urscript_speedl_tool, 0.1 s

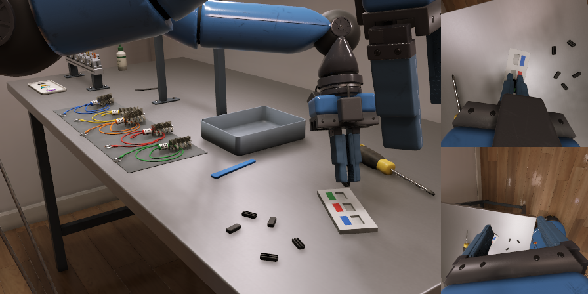R 169 119 398, 17 98 1, -65 12 -75, 94. L 185 308 700, 3 91 -40, -100 -1 -8, 9. Camera 368, -1 34 94, 100 4 0

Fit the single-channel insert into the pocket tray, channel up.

speedl(in_tool([0.000, 0.000, 0.000, 0.00, 0.00, 0.00]), a=5) # right
rq_move(0) # right
speedl(in_tool([0.000, 0.002, 0.011, 0.01, 0.02, 0.05]), a=5) # left
rq_move(238) # left
